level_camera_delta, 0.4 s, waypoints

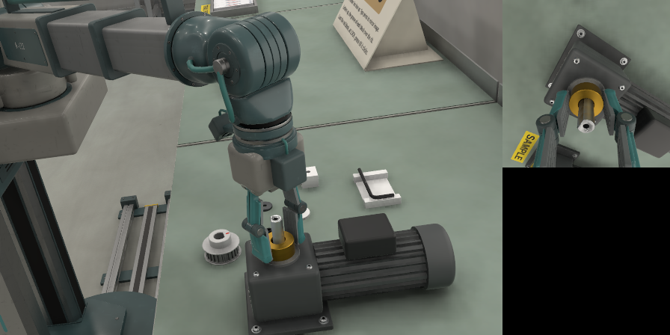R -20 406 559, 0 100 0, 80 0 60, 37. Camera 503, -6 48 88, 99 13 0

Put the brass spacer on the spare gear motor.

R499501500500500500513
